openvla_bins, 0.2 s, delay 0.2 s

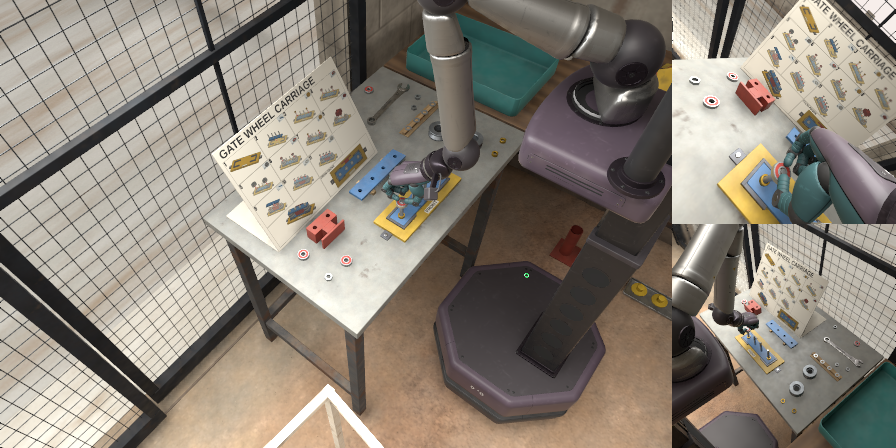R 164 -54 1277, 5 59 81, -90 -32 28, 3, tips 17 34 105, 18 61 106, 6 43 74, -10 40 66, -22 39 59. Base. Camera 1883, -6 -58 -81

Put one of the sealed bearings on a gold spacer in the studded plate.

128 130 131 128 128 128 22 128 128 128 128 129 129 128 128 128 128 128 128 128 128 128 128 128 128
